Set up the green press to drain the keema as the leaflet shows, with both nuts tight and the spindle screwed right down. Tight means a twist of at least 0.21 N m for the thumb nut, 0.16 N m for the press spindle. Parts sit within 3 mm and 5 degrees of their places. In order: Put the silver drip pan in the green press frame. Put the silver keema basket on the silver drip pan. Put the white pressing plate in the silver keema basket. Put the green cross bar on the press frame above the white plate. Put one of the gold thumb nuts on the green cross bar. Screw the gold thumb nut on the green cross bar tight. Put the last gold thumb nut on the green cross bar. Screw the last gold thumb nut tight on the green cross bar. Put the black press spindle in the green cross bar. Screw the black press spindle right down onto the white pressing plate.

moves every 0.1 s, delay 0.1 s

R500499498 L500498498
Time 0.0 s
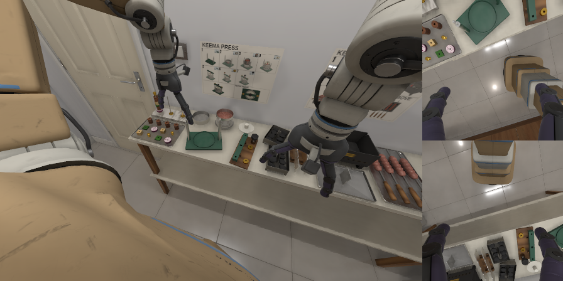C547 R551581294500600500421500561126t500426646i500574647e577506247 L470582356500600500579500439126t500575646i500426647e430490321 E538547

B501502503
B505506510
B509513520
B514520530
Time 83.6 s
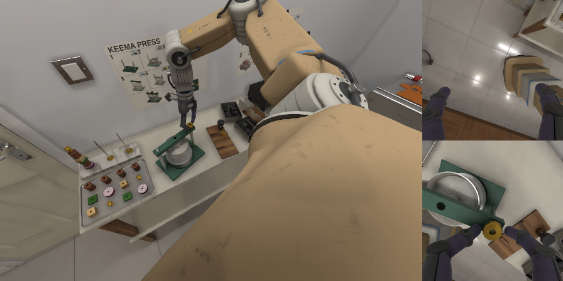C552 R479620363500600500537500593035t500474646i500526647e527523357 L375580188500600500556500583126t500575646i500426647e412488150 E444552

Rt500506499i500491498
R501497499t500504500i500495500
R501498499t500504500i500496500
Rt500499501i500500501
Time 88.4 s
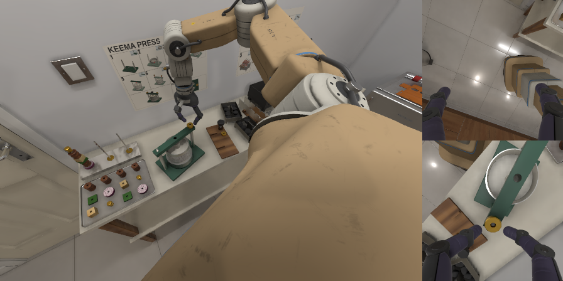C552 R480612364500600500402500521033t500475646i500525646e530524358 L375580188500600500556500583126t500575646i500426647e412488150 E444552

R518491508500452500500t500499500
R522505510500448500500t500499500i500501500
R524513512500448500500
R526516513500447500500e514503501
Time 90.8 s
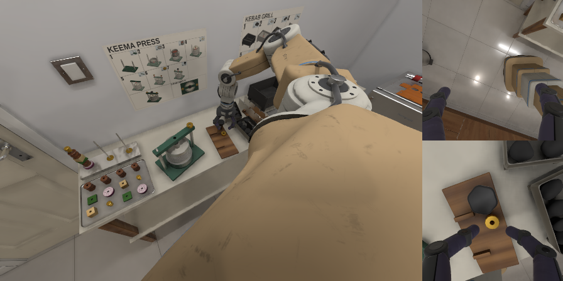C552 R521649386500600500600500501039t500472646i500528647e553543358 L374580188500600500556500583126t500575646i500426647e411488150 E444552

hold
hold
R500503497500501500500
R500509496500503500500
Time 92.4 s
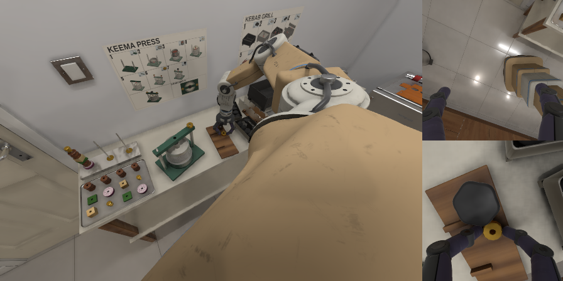C552 R520659385500600500600500497025t500478645i500520645e549548359 L375580188500600500556500583126t500575646i500426647e412488150 E444552

Rt500504499i500493498
Rt500512495i500480492
Rt500519492i500471486
Ri500473487
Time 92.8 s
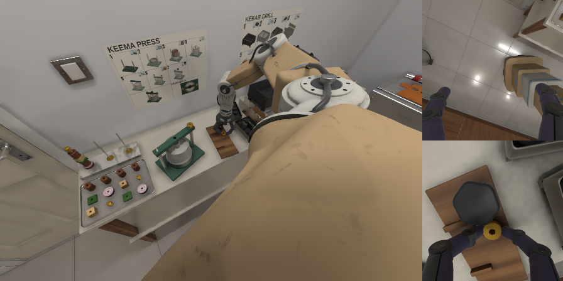C552 R520659385500600500600500497022t500479645i500518645e549548359 L375580188500600500556500583126t500575646i500426647e412488150 E444552

Rt500520492i500472487
hold
hold
R500490499500499500500
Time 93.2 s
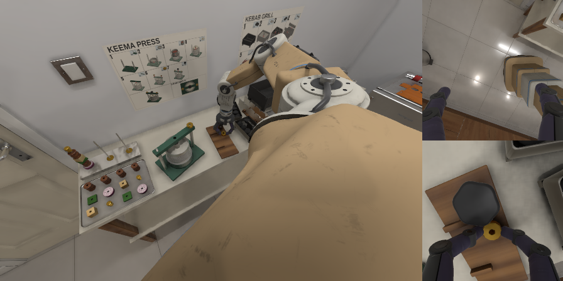C552 R520659385500600500600500497022t500480645i500518645e549548359 L375580188500600500556500583126t500575646i500426647e412488150 E444552

R500479499500498500500
R501465499500495500500
R501452499500491500500
R501447498500489500500
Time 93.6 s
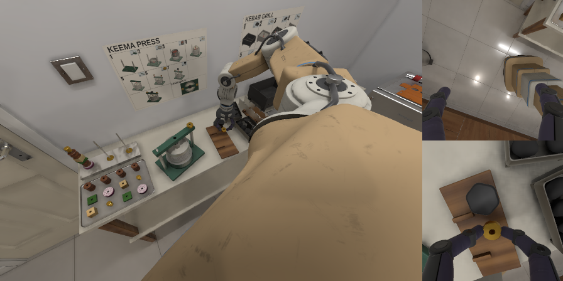C552 R520646385500600500600500504022t500480645i500518645e555542358 L375579188500600500556500583126t500575646i500426647e412488150 E444552

R500444499500488500500
R500445498499487499500
R497445497499487499500
R490449491499484499500
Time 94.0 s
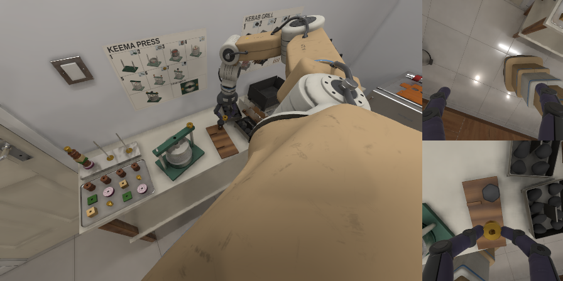C552 R520623385499600500597501522022t500480645i500518645e562536356 L374580188500600500556500583126t500575646i500426647e411488150 E444552

R481454484499481499500e489480502
R470467476500478499500e482476503
R463480470500477499500
R459490466499477499500e467481504
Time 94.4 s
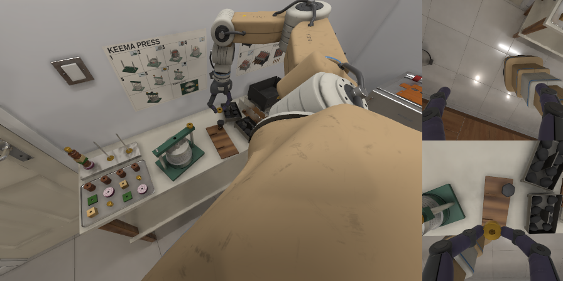C552 R509610376500600501587500550022t500480645i500518645e556528357 L374580188500600500556500583126t500575646i500426647e411488150 E444552

R457494465499478500500e461481503
R458497466499479500500e461486502
R457497465499478501500e459490500
R458497466499478501500
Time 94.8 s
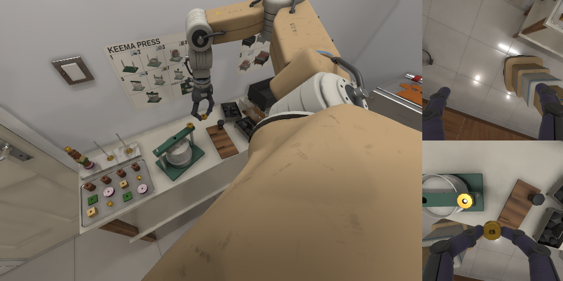C552 R491609362500600500566500575022t500480645i500518645e541522358 L375580188500600500556500583126t500575646i500426647e412488150 E444552

R458497465500478501500
R458497466500478501500
R457497466499478500500
R457496466499478500500
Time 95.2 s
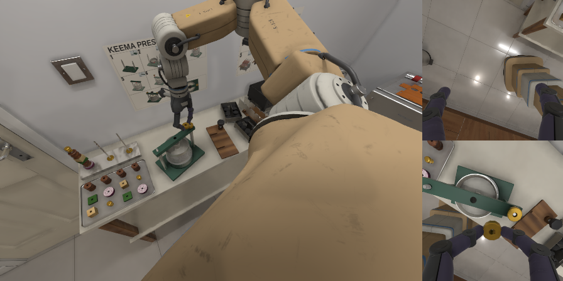C552 R472608349501600500539500592022t500480645i500518645e521519355 L375580188500600500556500583126t500575646i500426647e412488150 E444552

R458497466500479501500
R460497468500479501500
R462497469499480501500e459495476
R471497476500485501500
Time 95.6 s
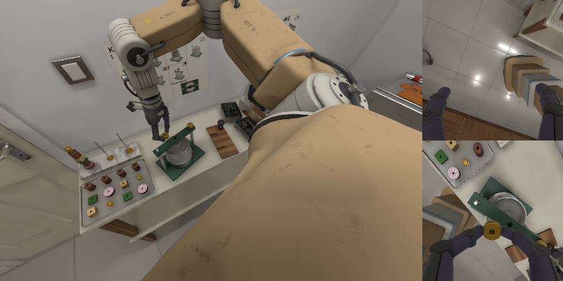C552 R455608335501600500509500600022t500480645i500518645e503517347 L375580188500600500556500583126t500575646i500426647e412488150 E444552

R481497484500490501500
R492498492500495501500
hold
hold
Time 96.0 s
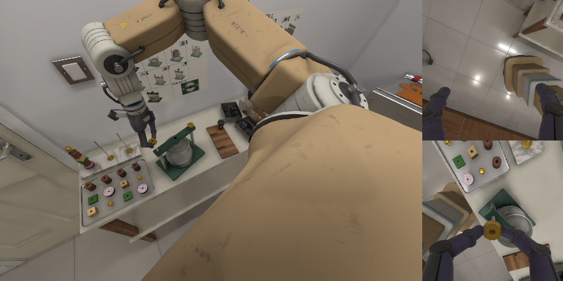C552 R449607331500600500500500600022t500480645i500518645e498517343 L375580188500600500556500583126t500575646i500426647e412488150 E444552

hold
hold
R501499500
R501502500
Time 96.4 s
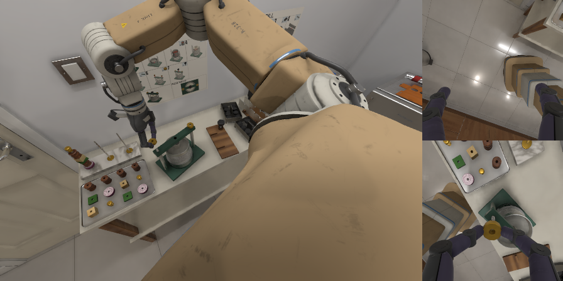C552 R449607331500600500500500600022t500480645i500518645e498517343 L375580188500600500556500583126t500575646i500426647e412488150 E444552

R502507501
R502514501
R502519501
R502519501
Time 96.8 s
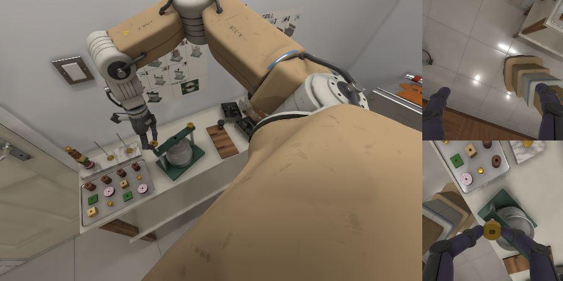C552 R449613331500600500500500600022t500480645i500518645e497520343 L375580188500600500556500583126t500575646i500426647e412488150 E444552

R502514501
R502509500
R502506499
R501504500
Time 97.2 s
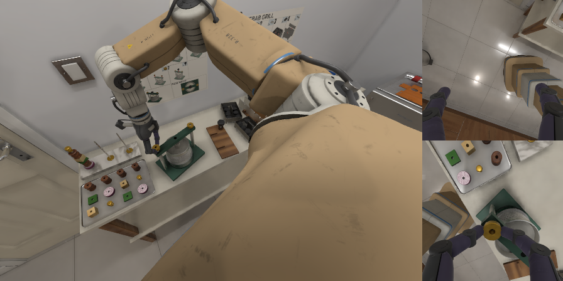C552 R449618331500600500500500600022t500480645i500518645e496523344 L375580188500600500556500583126t500575646i500426647e412488150 E444552

R501501500
hold
hold
R500500500500522500500
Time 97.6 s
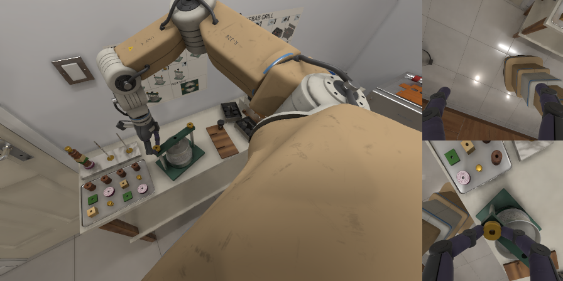C552 R449619332500600500500500600022t500480645i500518645e496524344 L375580188500600500556500583126t500575646i500426647e412488150 E444552

R501500500500545500500
R501500500500556500500
R501500500500557500500
R501500500500558500500e498503499
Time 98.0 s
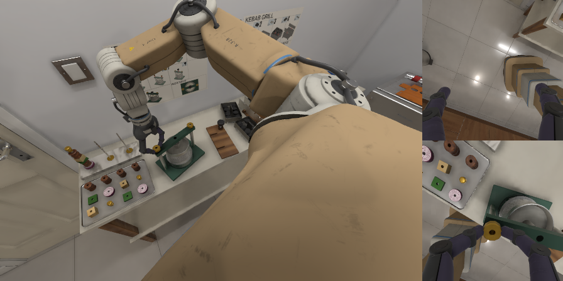C552 R449619332500600500566500575021t500480645i500518645e497528345 L375580188500600500556500583126t500575646i500426647e412488150 E444552

R501500500500557500500
R501499500500557500500e498498498
R501500500500558500500
R501500500501558500500e498498498
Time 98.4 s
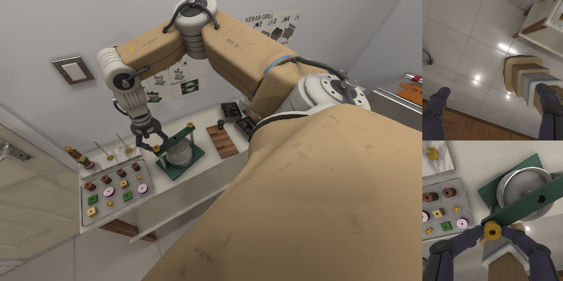C552 R449619331500600500600500503021t500480645i500519645e497527345 L375580188500600500556500583126t500575646i500426647e412488151 E444552

R501500500500557500500
R501500500500557500500e497502498
R501500500500557500500e497501498
R501500500500557500500e498498498
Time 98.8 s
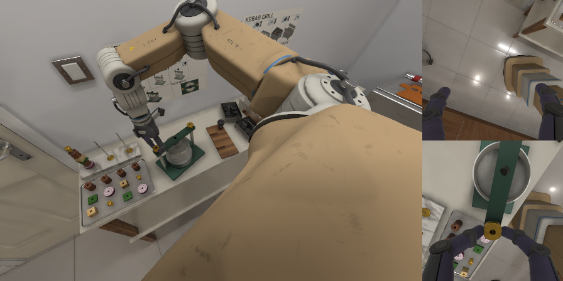C552 R449619331500600500570500429021t500480645i500519645e497527345 L375580188500600500556500583126t500575646i500426647e412488150 E444552

R501500500500557500500
R501499500500558500500e498503499
R501500500500559500500e497501498
R501500500500558500500e497501498
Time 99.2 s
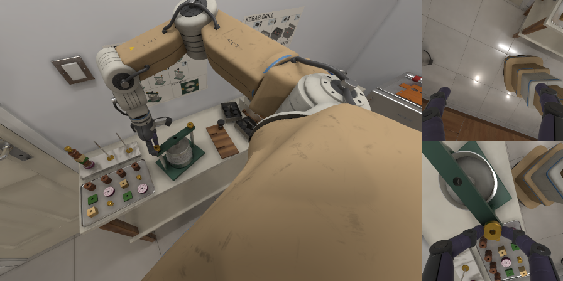C552 R449619331500600500495500400021t500480645i500519645e497527345 L375580188500600500556500583126t500575646i500426647e412488150 E444552

R501500500500557500500e497501498
R501500500500556500500
R501500500500557500500e499499499
R501500500500557500500
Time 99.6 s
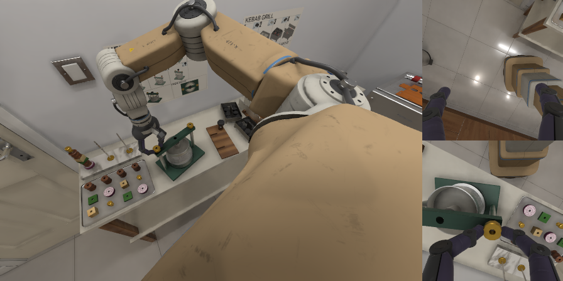C552 R449619331500600500423500436021t500480645i500518645e496527345 L375580188500600500556500583126t500575646i500426647e412489150 E444552

R501500500500556500500e499499499
R501500500500556501500
R501500500500557501500e499500499
R501500500500558500500
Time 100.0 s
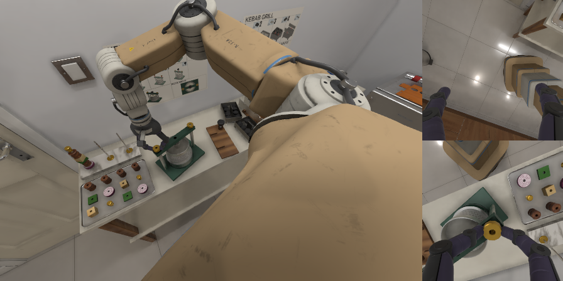C552 R449619332500600500401500513021t500480645i500518645e497527345 L375580188500600500556500583126t500575646i500426647e412488150 E444552

R501500500500553500500t500515494i500479492e498503499
R501500500500534500500t500505498i500492498
Rt500499500i500501500
R501500499500502500500t500497500i500503500
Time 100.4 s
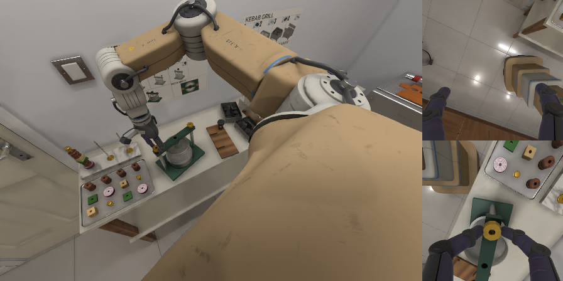C552 R449619332500600500419500559024t500478645i500519646e496528345 L375580188500600500556500583126t500575646i500426647e412488150 E444552

Ri500503500
hold
R502499500500496501500
R502498500500477501500i500502500
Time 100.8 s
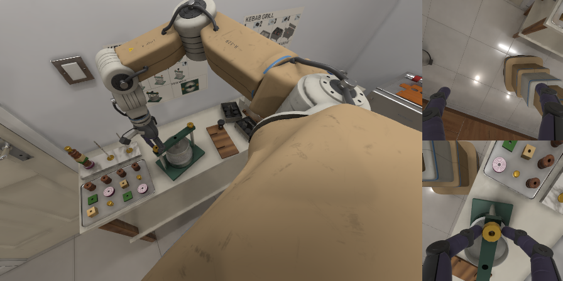C552 R449619331500600500418500557028t500476645i500522646e497528345 L375580188500600500556500583126t500575646i500426647e412488150 E444552

R502498500500455500500t500499500i500503500
R502499500500444500500
R501499500499442500500e496490495
R501498500500442500500t500499501i500501501
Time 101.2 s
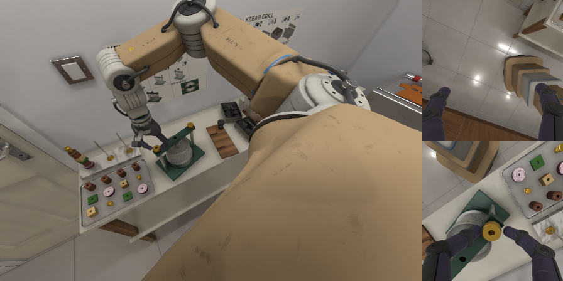C552 R449619331500600500401500488032t500475645i500524646e496525344 L375580188500600500556500583126t500575646i500426647e412488150 E444552

R501498500500442500500
R502499500500442500500
R502498500500442500500
R502498500500443500500
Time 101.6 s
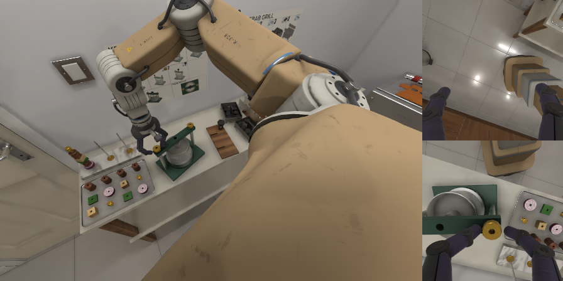C552 R449619331500600500443500418034t500474646i500525647e495521342 L375580188500600500556500583126t500575646i500426647e412489150 E444552

R502499500500442500500e498497497
R502499500500442500500e499500499
R502499500500441500500i500501500e499503500
R501498500500442500500
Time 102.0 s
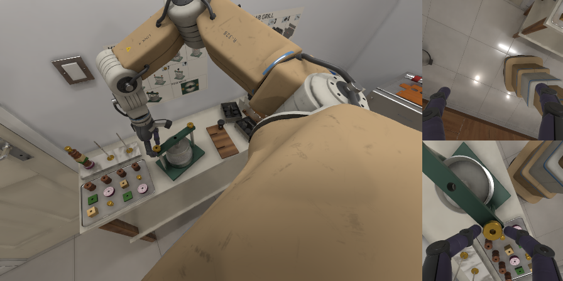C552 R449619331500600500524500403034t500475646i500525647e495520342 L375580188500600500556500583126t500575646i500426647e412488150 E444552

R501499500500442500500e499502500
R502498500500443500500
R502499500500441500500e500503501
R502499500500442500500
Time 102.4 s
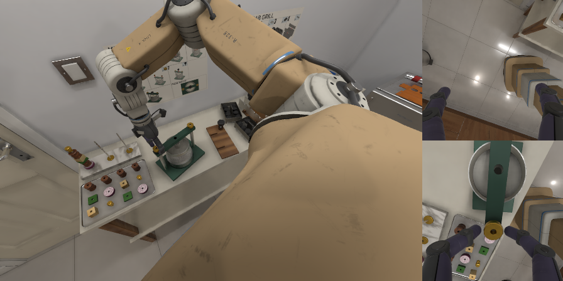C552 R449619331500600500588500453034t500474646i500526647e495520342 L375580188500600500556500583126t500575646i500426647e412488150 E444552

R502499500499442500500e499502500
R501498500500442500500
R501499500500443501500e499502500
R502498500500441501500
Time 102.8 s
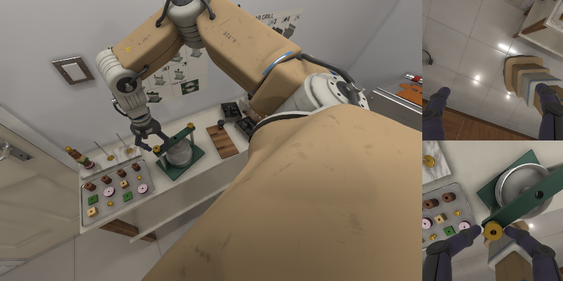C552 R449619331500600500594500535034t500474646i500526647e495520342 L375580188500600500556500583126t500575646i500426647e412489150 E444552

R502498500500442500500e499503500
R502498500500442500500
R502499500500443500500e499503500
R501499500500442500500
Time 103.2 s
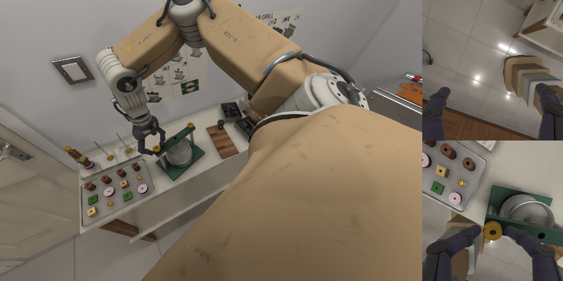C552 R449619331500600500536500593034t500475646i500526647e495520342 L375580188500600500556500583126t500575646i500426647e412488150 E444552

R501499500500445500500
R501498500500464500500
hold
R502499500
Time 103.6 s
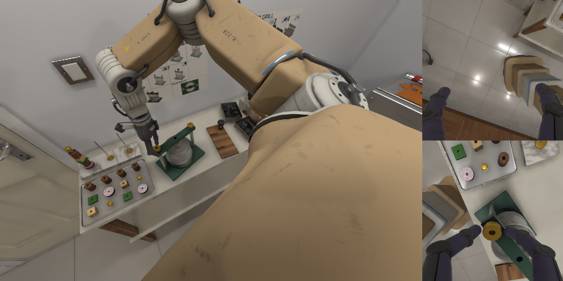C552 R449618331500600500485500599034t500475646i500526647e495518341 L375580188500600500556500583126t500575646i500426647e412488150 E444552

hold
hold
hold
R503499500
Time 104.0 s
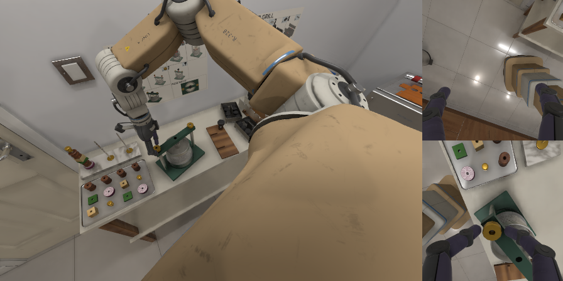C552 R449619331500600500485500599034t500475646i500526647e495518341 L375580188500600500556500583126t500575646i500426647e412488150 E444552

R503500501
hold
hold
hold
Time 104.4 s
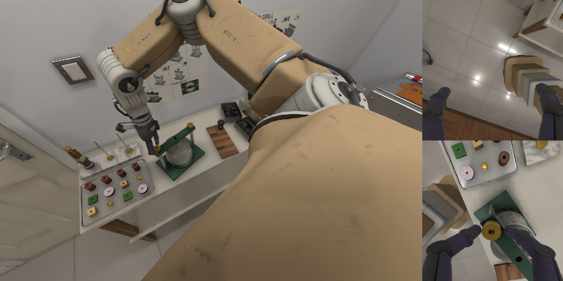C552 R449619332500600500485500599034t500475646i500526647e495519341 L375580188500600500556500583126t500575646i500426647e412488150 E444552

R502498499t500502499i500496499
Rt500507498i500489497
Rt500505500i500495500
Ri500497501
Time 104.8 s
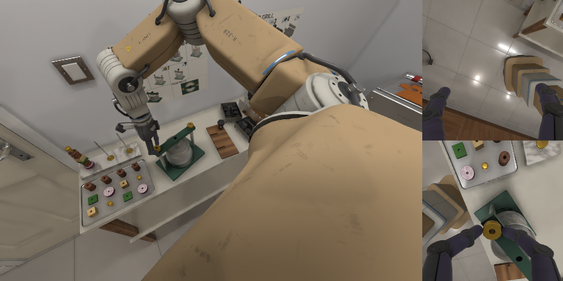C552 R450619331500600500485500599025t500478645i500520645e495518341 L375580188500600500556500583126t500575646i500426647e412488150 E444552

Rt500503499i500495499
R501499500t500511496i500483493
Rt500518492i500472487
R501499500500503500500t500519492i500472487
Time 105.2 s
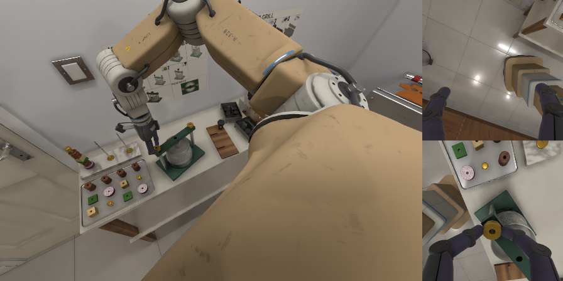C552 R450619331500600500485500599022t500480645i500518645e495518341 L375580188500600500556500583126t500575646i500426647e412488150 E444552

R501499500500523500500t500520492i500472487
R501499499500545501500i500472487
R502498500500556501500
R501499500500558500500
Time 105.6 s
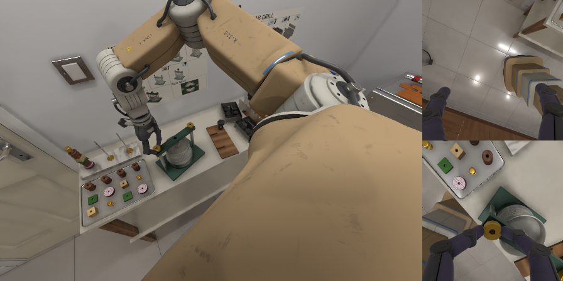C552 R449619331500600500538500593021t500480645i500518645e496522343 L375580188500600500556500583126t500575646i500426647e412488150 E444552

R501499500500559500500
R501499500500559500500e500508502
R501499500500558500500
R501499500500559500500
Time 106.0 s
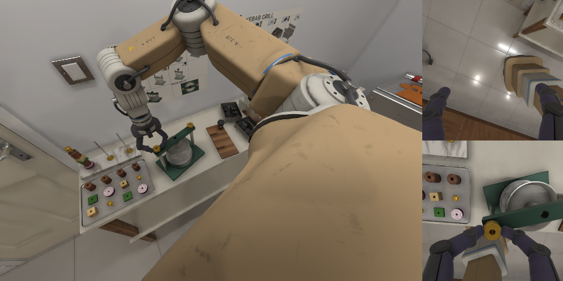C552 R449619331500600500595500533021t500480645i500519645e496525345 L375580188500600500556500583126t500575646i500426647e412488150 E444552

R501499500500559500500
R501499500500558500500e498502499
R501499500500558500500
R501499500501559500500e498498498
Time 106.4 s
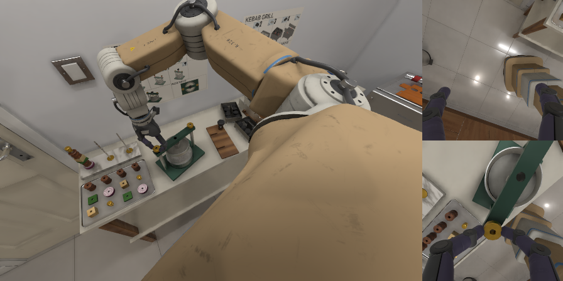C552 R449619331500600500587500451021t500481645i500519646e497528345 L375580188500600500556500583126t500575646i500426647e412489150 E444552

R502499500500559500500
R502499500500558500500e498498498
R502499501500559500500
R502499500500558500500e498498498
